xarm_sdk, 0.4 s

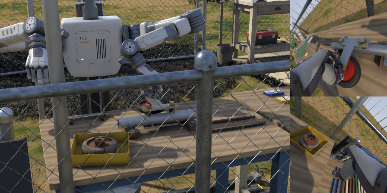R 608 -205 223, 0 0 -100, 100 0 0, 45, tips 15 17 124, 24 76 126, 6 77 125, -10 40 66, -21 39 59. L 465 213 103, 0 0 -100, -55 -84 0, 4, tips 19 -33 106, 20 -59 107, 7 -45 62, -10 -43 56, -22 -42 51. Base. Camera 2090 -86 651, -94 16 -31, 17 98 -2
right.set_servo_cartesian([608.3, -205.4, 223.3, 179.9, 0.0, 89.8])
right.set_gripper_position(395)
right.move_thumb(14.7, 16.8, 124.1)
right.move_index(23.7, 76.2, 125.6)
right.move_middle(6.2, 76.7, 124.9)
right.move_ring(-9.8, 40.0, 65.9)
right.move_little(-21.3, 38.8, 59.3)
left.set_servo_cartesian([465.4, 212.8, 103.0, -180.0, -0.1, -33.4])
left.set_gripper_position(34)
left.move_thumb(18.7, -33.1, 105.9)
left.move_index(19.9, -59.3, 106.7)
left.move_middle(6.5, -44.7, 62.4)
left.move_ring(-9.8, -43.2, 55.9)
left.move_little(-21.8, -42.1, 50.6)
base.move(0.0, 0.0, 0.0)

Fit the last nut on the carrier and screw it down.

right.set_servo_cartesian([608.9, -205.1, 223.1, 179.9, 0.0, 89.8])
right.set_gripper_position(394)
right.move_thumb(14.8, 16.9, 124.2)
right.move_middle(6.3, 76.6, 124.9)
right.move_ring(-9.8, 40.1, 65.2)
right.move_little(-21.0, 38.9, 58.5)
left.set_servo_cartesian([465.5, 212.7, 101.6, -180.0, -0.2, -37.9])
left.set_gripper_position(0)
left.move_thumb(19.8, -41.7, 102.4)
left.move_index(20.7, -49.9, 101.9)
left.move_ring(-9.9, -43.5, 55.9)
left.move_little(-21.0, -41.4, 51.2)
